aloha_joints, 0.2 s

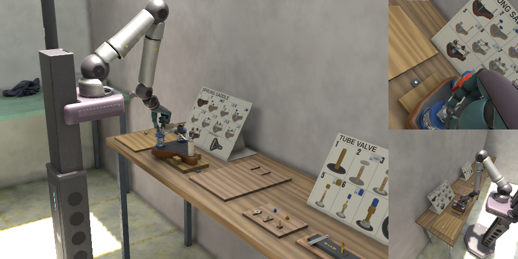R joints 8 52 10 137 -8 -43 -14, 387 64 141, -1 1 -100, 95 31 -1, 4, tips 14 34 123, 16 61 124, 7 44 66, -10 40 59, -21 39 53. Torso joints 892. Base. Camera -670 -1841 867, 52 79 -32, 83 -55 -1
[0.135, 0.905, 0.177, 2.388, -0.139, -0.748, -0.248, 0.04, 0.014, 0.034, 0.123, 0.016, 0.061, 0.124, 0.007, 0.044, 0.066, -0.010, 0.040, 0.059, -0.021, 0.039, 0.053, 0.892, 0.000, 0.000, 0.000]

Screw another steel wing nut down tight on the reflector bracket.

[-0.052, 0.918, 0.215, 2.397, 0.428, -0.859, -0.138, 0.00, 0.017, 0.040, 0.122, 0.016, 0.056, 0.123, 0.007, 0.044, 0.063, -0.010, 0.041, 0.057, -0.021, 0.040, 0.052, 0.892, 0.000, 0.000, 0.000]
